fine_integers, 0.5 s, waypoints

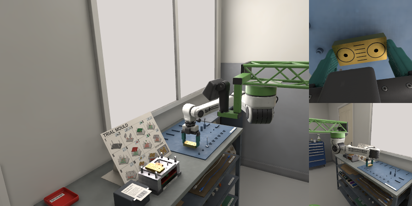R 749 -48 43, 0 -1 -100, 100 0 0, 90. Base. Camera 59 1229 717, 58 -77 -26, -81 -59 -6
74949,-4800,4309,22165,22195,-60,8989,0,0,0

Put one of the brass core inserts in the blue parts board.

74831,-4638,3109,22233,22232,-43,9400,-25,60,2
